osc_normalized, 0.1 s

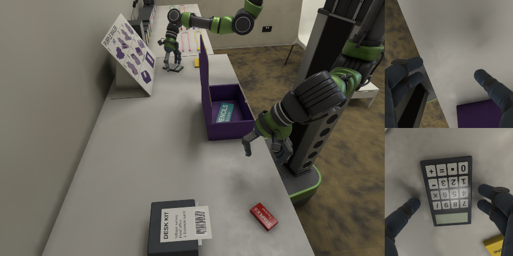R 526 -445 23, 0 0 -100, -74 -67 0, 78, tips 0 -48 146, 12 47 147, -12 47 147. L 463 338 84, 0 0 -100, 82 -58 0, 69, tips 0 44 145, 12 -42 146, -12 -42 146. Base. Camera 778 649 571, -22 -70 -68, -94 34 -3

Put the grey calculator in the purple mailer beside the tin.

[-0.004, -0.004, -0.004, 0.000, 0.000, 0.000, -0.09, 0.000, 0.007, 0.000, 0.000, -0.013, 0.000, 0.000, -0.013, 0.000, 0.000, 0.000, 0.000, 0.000, 0.000, 0.000, -0.10, 0.000, 0.000, 0.000, 0.000, 0.000, 0.000, 0.000, 0.000, 0.000, 0.000, 0.000, 0.000]
